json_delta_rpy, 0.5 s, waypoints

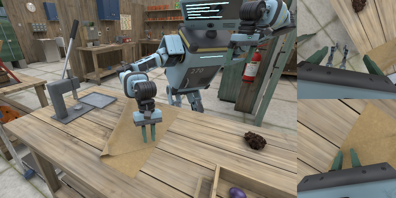R 535 -525 38, 25 0 -97, 1 -100 0, 24. L 429 -48 311, 0 0 -100, 0 -100 0, 110. Camera 994 -653 464, -86 24 -45, 27 96 -1

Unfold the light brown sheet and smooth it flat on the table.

{"right": {"position": {"x": -1.1, "y": -0.8, "z": -21.1}, "rotation": {"roll": -0.1, "pitch": -0.1, "yaw": 0.0}}, "left": {"position": {"x": 0.0, "y": 0.0, "z": -0.1}}}
